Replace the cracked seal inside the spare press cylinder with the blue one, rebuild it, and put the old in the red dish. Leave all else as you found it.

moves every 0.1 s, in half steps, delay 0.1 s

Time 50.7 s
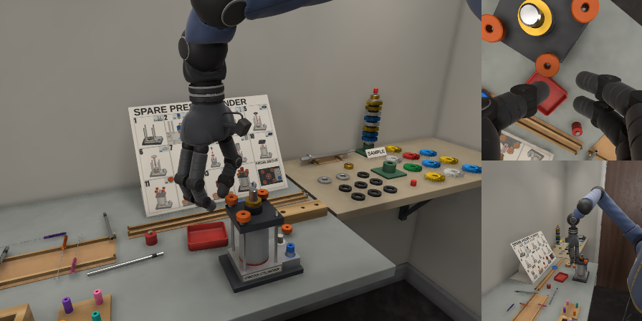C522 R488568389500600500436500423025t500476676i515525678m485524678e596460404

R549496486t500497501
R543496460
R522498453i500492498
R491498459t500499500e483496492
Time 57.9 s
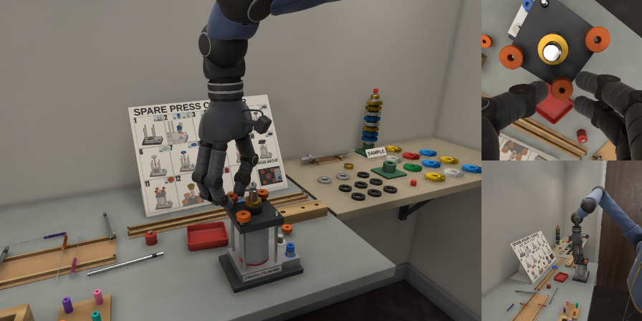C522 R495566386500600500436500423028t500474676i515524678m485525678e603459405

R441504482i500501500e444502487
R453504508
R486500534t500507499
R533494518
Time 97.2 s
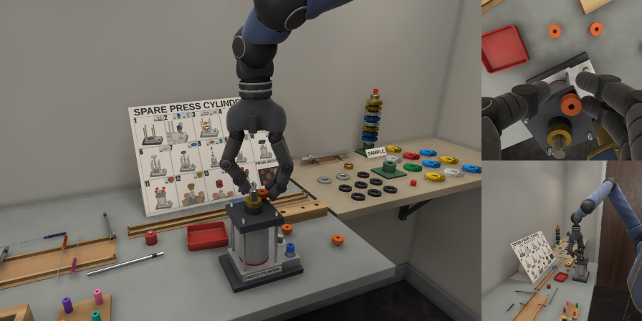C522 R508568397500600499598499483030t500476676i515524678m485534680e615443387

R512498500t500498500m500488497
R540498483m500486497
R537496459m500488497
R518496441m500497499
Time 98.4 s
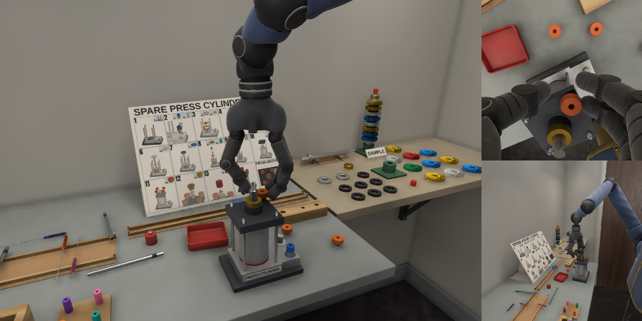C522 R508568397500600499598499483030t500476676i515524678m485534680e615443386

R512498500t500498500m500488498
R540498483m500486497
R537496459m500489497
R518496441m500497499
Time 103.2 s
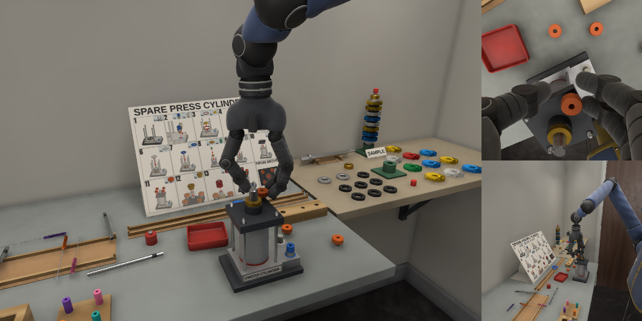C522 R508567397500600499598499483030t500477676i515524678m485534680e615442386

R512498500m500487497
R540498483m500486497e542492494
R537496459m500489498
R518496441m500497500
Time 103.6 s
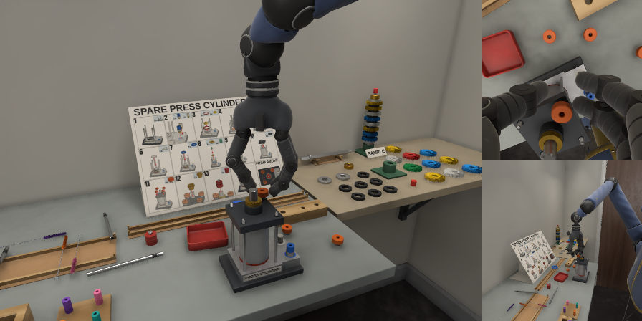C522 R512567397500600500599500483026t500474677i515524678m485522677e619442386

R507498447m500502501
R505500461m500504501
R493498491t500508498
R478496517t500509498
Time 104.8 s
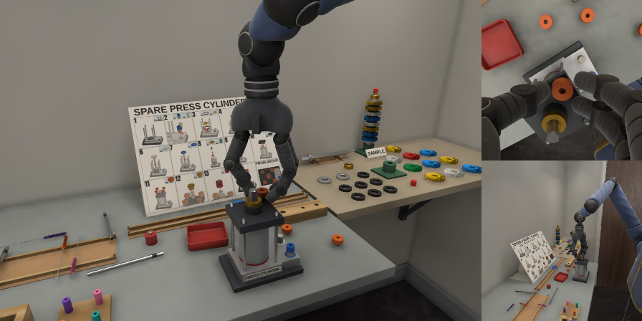C522 R510567391500600500595500469023t500477676i515522677m485522677e618442385

R498500500500566500500t500504499i500496499m500496499
R498500500500544500500t500509497i500494498m500493498
R498498500500518500500t500514495i500490497m500490497e496504503
R497498496500502500500t500512495i500491497
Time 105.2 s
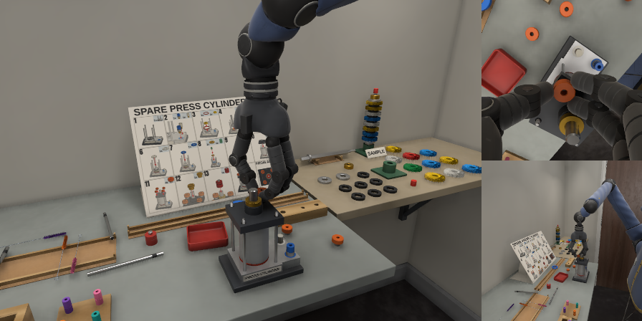C522 R510567392500600500576500435014t500481675i515519676m485517676e618445390

R497496496500488500500t500513495i500488497m500491498
R497496496500456500500
R499494494500422500500t500513495e495484476
R499494494500406500500t500511496m500494498
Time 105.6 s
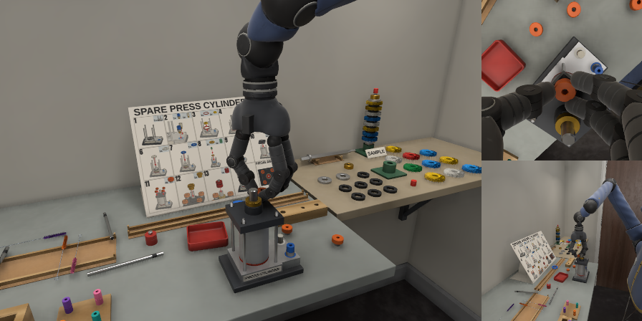C522 R510567391500600500588500453012t500482675i515519677m485515677e618444388

R499494494500402500500t500514495i500487496m500493497e498480468
R499494496500404502500i500487495
R499492494500406502500
R499492496500432500500m500492497e499486476
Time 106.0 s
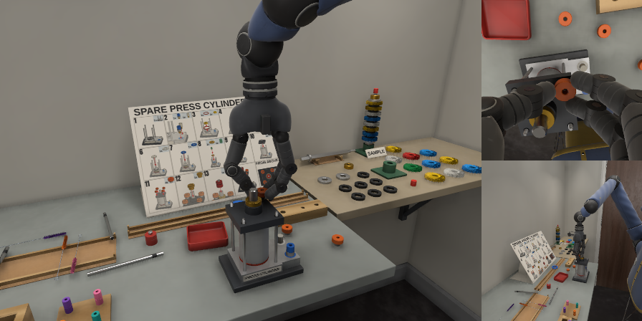C522 R510567391500600500597500524012t500482675i515519678m485515677e617439381

R500494498500470500500
hold
hold
R498496498500506500500t500509497i500491497m500495498e502506512
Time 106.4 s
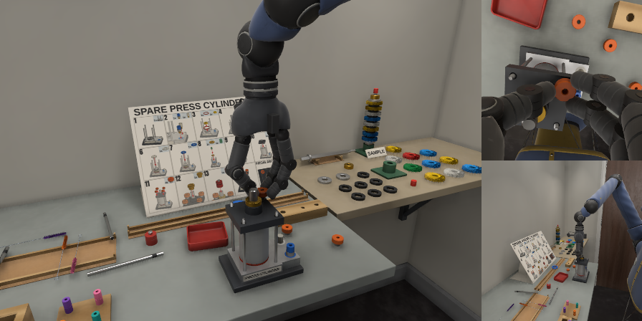C522 R510567391500600500589500545012t500482676i515519678m485515677e617438378

R498498498502514500500t500502499i500498499m500499499e504518532
R500500498502544500500t500499500i500501500m500501500
R500500500500576500500t500498500i500503500m500502500
R500500498500590500500t500498500m500502500
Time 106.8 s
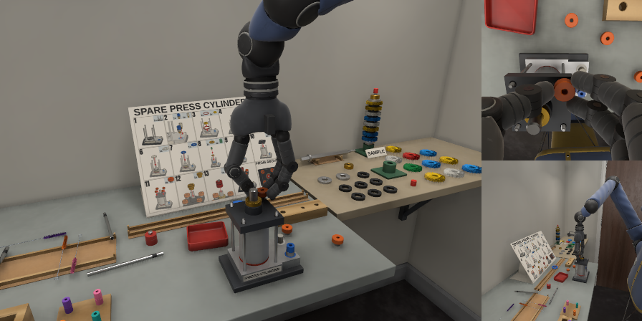C522 R510567391500600500598500522016t500480676i515519678m485517677e617440383

R500500498500594500500
R498498498500596500500i500501500
R498498500500594498500t500499500i500498500m500500501e498520529
R498500500500566498500i500496500m500498501
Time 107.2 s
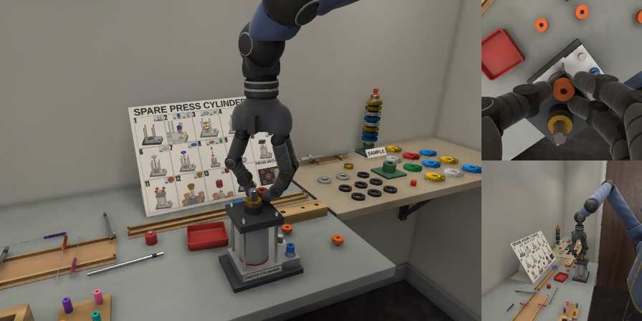C522 R510567391499600500588500452019t500478676i515522678m485518677e619446391

R496498499502530500500m500497501
R498498498502506500500i500496500
R497498496500494500500t500503499i500498499m500498499
R497498496500462500500t500509497i500494497m500494497
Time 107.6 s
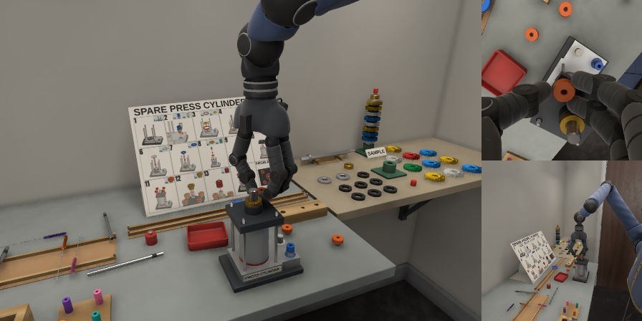C522 R510567392500600500576500435018t500477676i515519678m485517678e618447393

R497496496500426500500t500514495i500490496m500490496e497484478
R497494494500408500500t500514494i500487495m500489495
R499494494500404500500t500514495m500488496e498480470
R499492496500404500500i500486496
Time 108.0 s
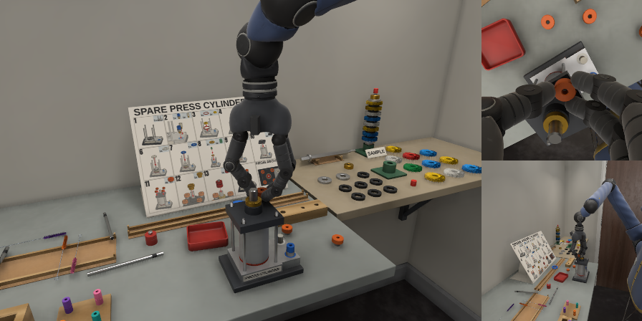C522 R510567391500600500599500484013t500482675i515519677m485515677e618445389

R499490496500404500500i500486495
R499492496500424500500e501484476
R499492496500464502500e502490486
hold
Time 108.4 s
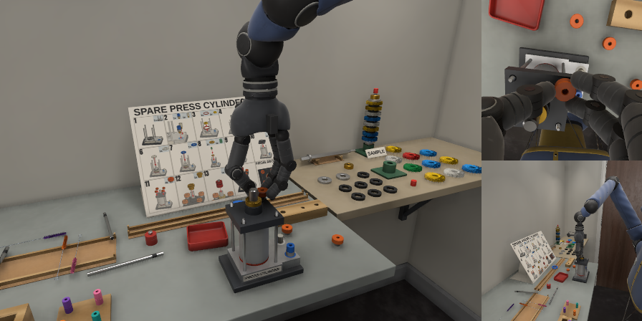C522 R510567391500600500590500543012t500482676i515519678m485515678e617441383

hold
R498492498500500500500
hold
hold
R498496498500504500500t500507498i500493498m500494498
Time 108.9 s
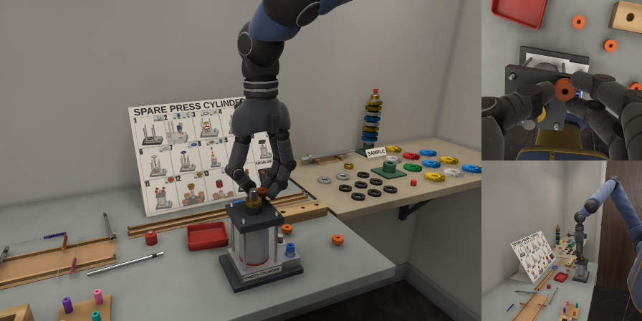C522 R510567391500600500590500545012t500482676i515519678m485515678e617440383

R498498498500514500500t500499500i500499500m500499500
R500498498500544500500t500498500i500502500m500501500
R500500500502576500500t500497500i500503500m500502500
R500500500502592500500m500502499e502520528
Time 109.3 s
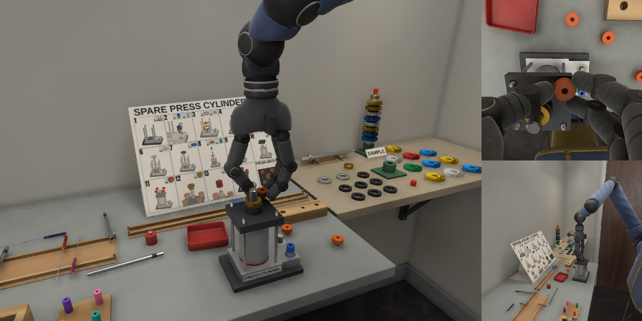C522 R510567391500600500597500523016t500479676i515520678m485516678e618441385

R498498498500596500500
R498498498500596500500m500501500e502520528
R500498500500594498500t500501501i500497500m500498501
R498498498500566498500t500504501i500495500
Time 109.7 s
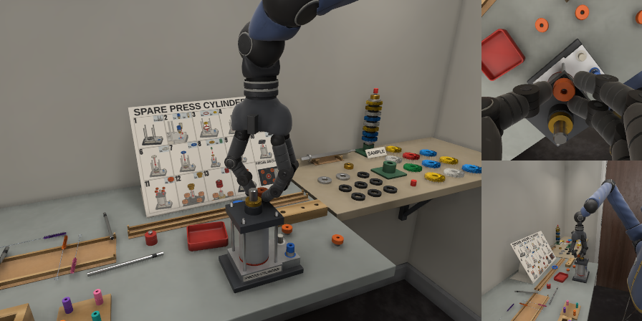C522 R510567391500600500588501452019t500478676i515522678m485518678e619446391

R496500499500528500500t500501500i500495500
Rt500502499i500498499m500498499
R498498498500494500500t500508496i500493497m500492497
R497498496500462500500t500515494i500489495m500488495e496490486
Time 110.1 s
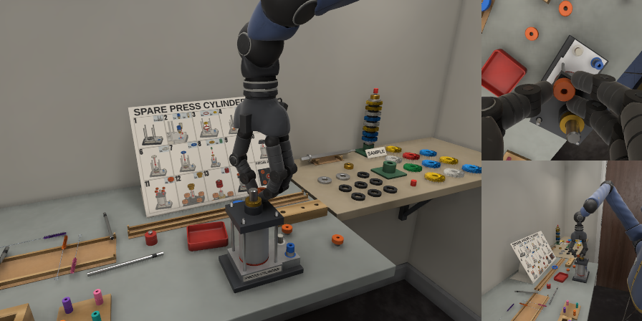C522 R510567391500600500576500435016t500480677i515519678m485516678e619448394

R497496496500426500500t500515494i500488495m500488495
R499494494502408500500t500514494i500487495
R499494496500404500500m500489495e500480470
R499492496500404500500t500515494i500486495m500488495
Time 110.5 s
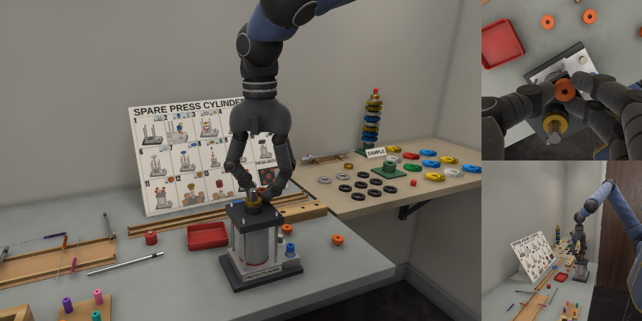C522 R510567391500600500599500485012t500482676i515519678m485514677e618445389

R499492496500404502500
R499492496500426502500e503484477
R500494498500464500500
hold
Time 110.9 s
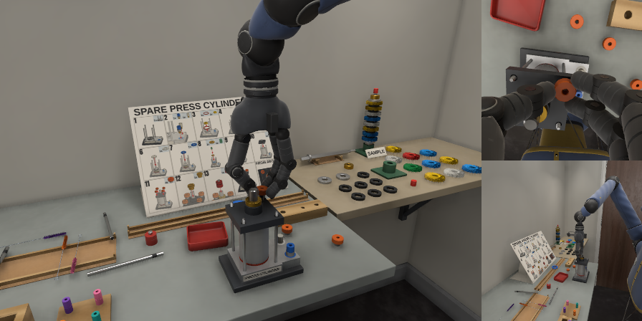C522 R510566391500600500590500543012t500482676i515519678m485514677e618440383

Rt500512495i500487495m500490496
Rt500509497i500489497m500492498
R499498496
R499496496m500492497
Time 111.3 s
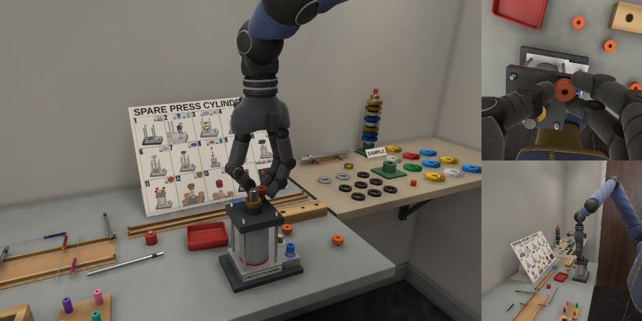C522 R510566391500600500590500545012t500482676i515519678m485514678e617440382

R499484496t500510496
R502472500
R522472511e533510520
R546482526e553520533
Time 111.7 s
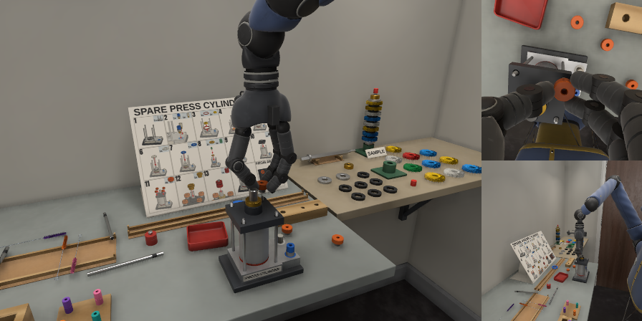C522 R511562391500600500590500544012t500481676i515519678m485514678e619439381

R570506541t500512495i500489496e567524535
R583530548t500513494i500488495m500491496e574540555
R585548547t500511496i500490496m500493497e573548561
R576562544t500512496i500489496m500492497e559540547
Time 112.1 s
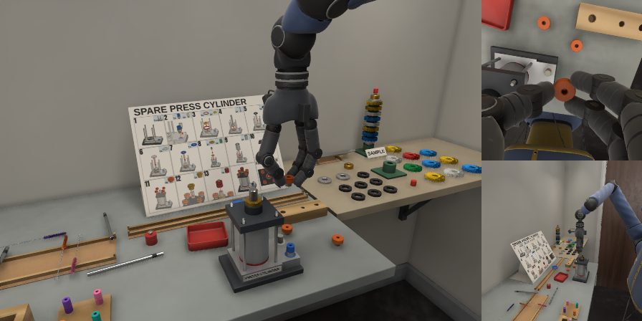C522 R527566401499600500590501544012t500482676i515518678m485514677e633445390

R561580532t500514494i500487495m500490496e536538542
R545594522t500516494i500486495m500489496e516540546
R524598511e494542549
R508590503t500515494e482540549
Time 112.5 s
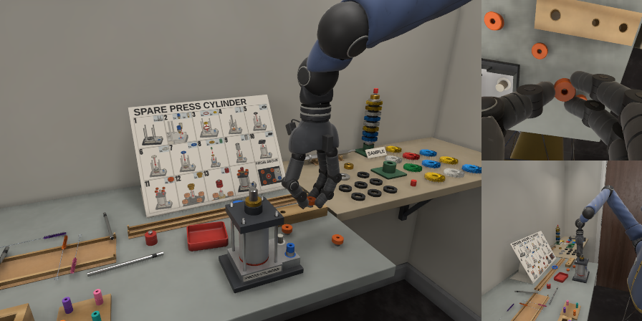C522 R539584408500600499590500544012t500482676i515519678m485514677e642454400

R502572498e479534539
R500550498e486524528
R499532496
R499518496t500511496i500489496m500492497
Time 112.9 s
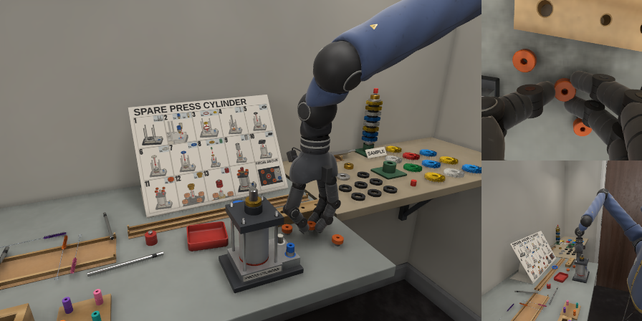C522 R539599408500600500590500544012t500482676i515519678m485514678e638461408

R500508498t500504499i500496499m500497499
Rt500499500i500501500m500501500
Rt500498500i500502500m500502500
Rt500497500i500503500m500503500
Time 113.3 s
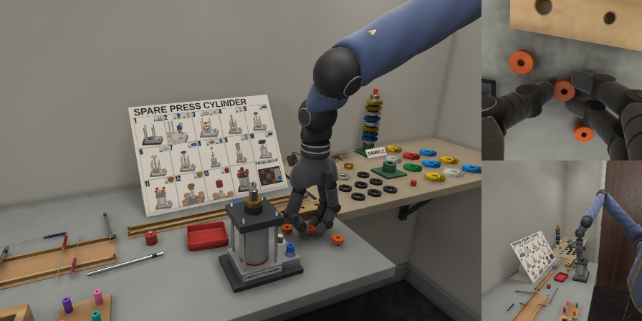C522 R540601408500600500590500544015t500480677i515520678m485515678e637462410

Rt500496500i500504500m500504500
Rt500495500i500506500m500509500
Ri500503500
Ri500501500m500505500
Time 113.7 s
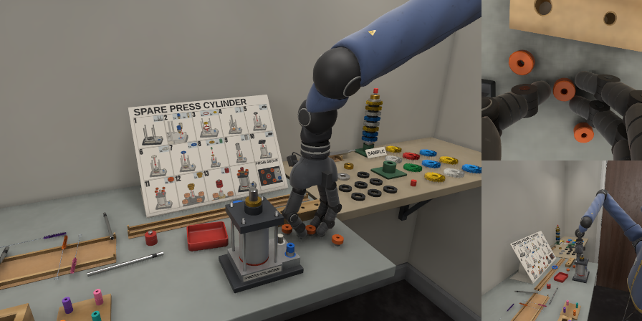C522 R539601408500600500590500544025t500475677i515525678m485521678e637462410

hold
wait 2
R500484498
R500466498t500495500i500504500m500504500
R497444496t500487500i500512500m500513500
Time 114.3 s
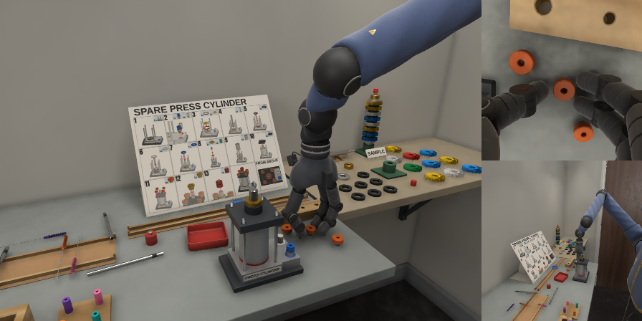C522 R540600408500600500590500544028t500474677i515525678m485524678e638462409

R493424495t500480500i500520500m500520500e519468463
R484406486t500475500i500525500m500525500e514460452
R475398477500504500500t500478500i500523500m500523500e506460453
R466412472500520500500e493468465
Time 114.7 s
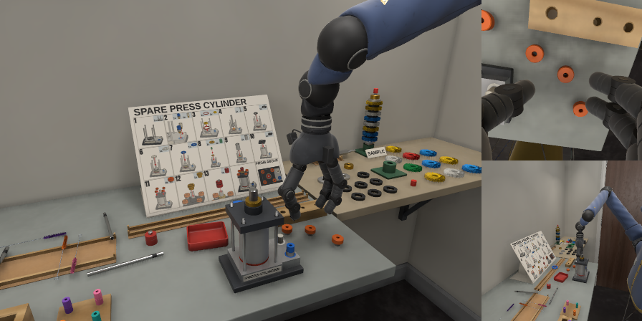C522 R538585407500600500590500544066t500454677i515544679m485543678e641455402

R464432470500540498500
R462452471500560498500
R464464470500572500500
R461468467500578500500e474500501
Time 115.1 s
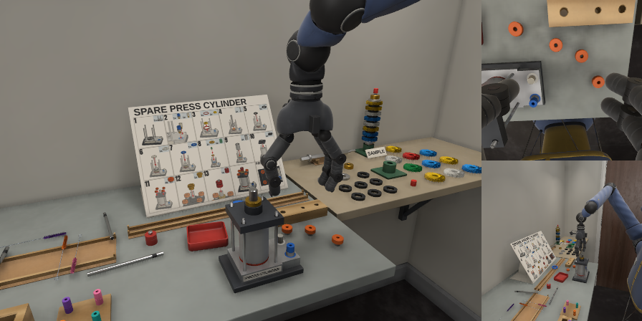C522 R531569401500600501598500517095t500441677i515558678m485558678e638450395

R457468461500578500500e466496499
R448470456500578500500e458498502
R446472455498578500500e454502506
R446474455498578500500e452502504
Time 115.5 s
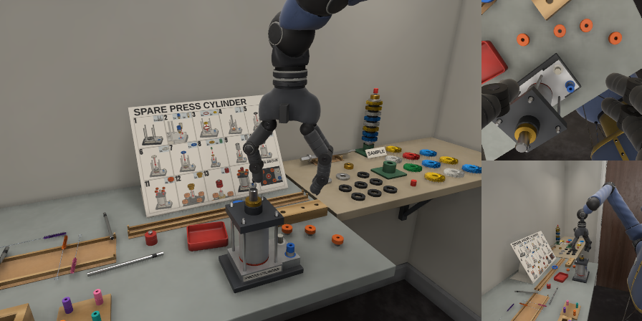C522 R521562394500600501591500459095t500441677i515558678m485558678e631449395

R446472455500576500500
R450476458500568500500
R459480465500558500500
R470484474500542500500
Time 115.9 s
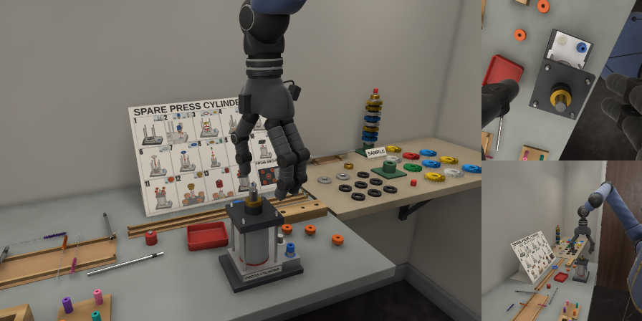C522 R510557384500600500555500417095t500440677i515558678m485558678e620449395

R480488483500526500500
R490494489500512500500
hold
hold
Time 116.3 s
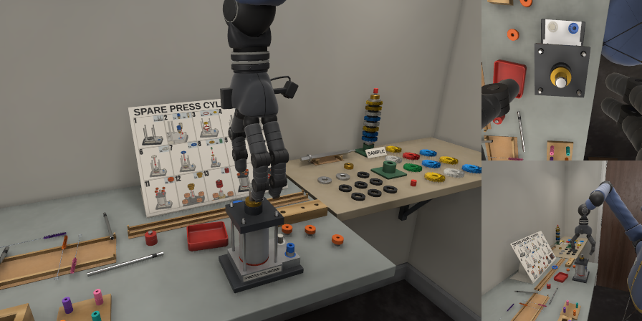C522 R506555381500600500535500406095t500440677i515558678m485558678e615449395

hold
R498510498e501504506
R498524498e498510512
R498542498e493520523
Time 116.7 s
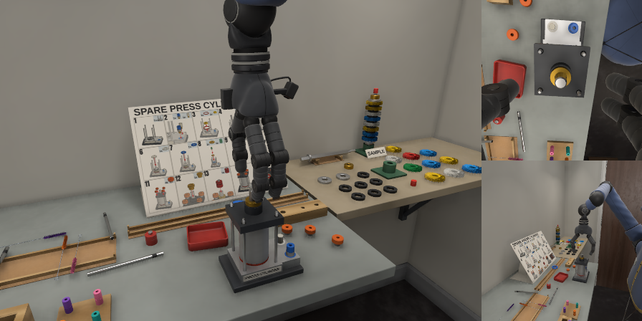C522 R506556381500600500535500406095t500440677i515558678m485558678e615449395

R500554498e490526532
R500558498500500502500e488528532
R499554496e490526530
R500540498e491520521
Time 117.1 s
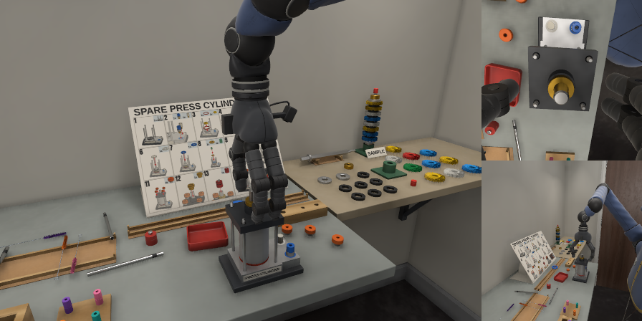C522 R505567381500600500535500406095t500440677i515558678m485558678e612454401

R500526498t500505500i500497500m500496500
Rt500513500i500489500m500488500
R497500496t500512500i500489500m500488500
Rt500511500i500489500m500488500
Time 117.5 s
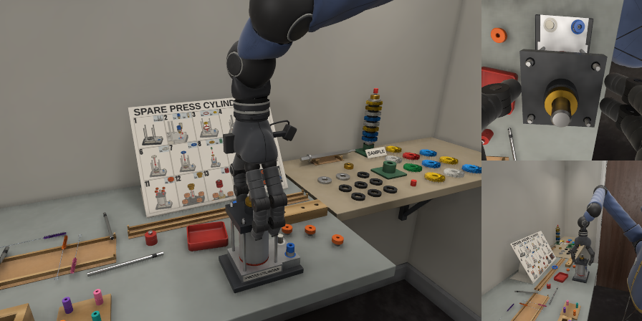C522 R505574381500600500535500406086t500446677i515555678m485554678e611456403

Rt500503500i500498500m500497500
R500498498t500513498i500492499m500491499
Rt500523496i500485498m500484498
Rt500526495i500482497m500481497
Rt500526495i500480497m500479497
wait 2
R499486496
